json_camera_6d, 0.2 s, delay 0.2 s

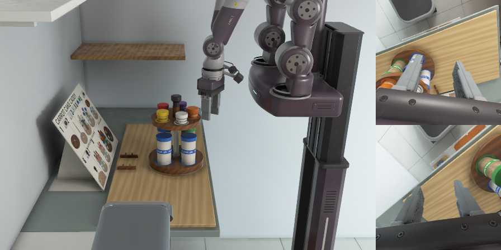R 103 -111 1820, -2 93 36, -46 31 -83, 54. L 75 -38 1478, -2 93 37, -49 31 -81, 54. Base. Camera 798, 1 -93 -37
{"right": {"position": [0.103, -0.111, 1.820], "rotation": [0.887, 0.184, -0.423, -0.461, 0.314, -0.830], "gripper": 0.054}, "left": {"position": [0.075, -0.038, 1.478], "rotation": [0.871, 0.200, -0.448, -0.491, 0.315, -0.813], "gripper": 0.054}, "base": [0.000, 0.000, 0.000]}

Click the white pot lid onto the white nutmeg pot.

{"done": true}
